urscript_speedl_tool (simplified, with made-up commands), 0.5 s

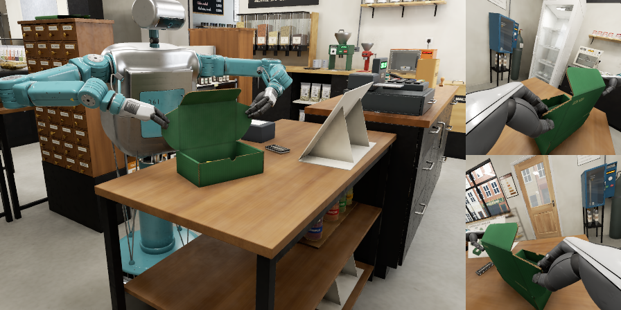R -213 245 1117, 53 57 62, 76 0 -65, 0, tips 16 37 124, 24 50 126, 4 50 124. L 59 245 1297, -78 57 -24, -30 -1 95, 2, tips 15 -35 124, 21 -52 125, 4 -53 125. Base. Camera 425, 0 30 95, 100 0 0

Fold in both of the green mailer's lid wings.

right: speedl(in_tool([0.016, 0.060, 0.020, 0.35, 0.00, -0.25]), a=5)
right: rq_move(254)
right: set_thumb([-0.001, -0.038, 0.014])
right: set_index([0.010, 0.023, 0.010])
right: set_middle([-0.002, 0.004, 0.001])
left: speedl(in_tool([0.016, -0.060, 0.023, -0.35, 0.00, 0.26]), a=5)
left: rq_move(255)
left: set_thumb([-0.003, 0.007, 0.002])
left: set_index([-0.001, -0.002, 0.000])
left: set_middle([0.000, 0.001, 0.000])
set_base([0.000, 0.000, 0.000])
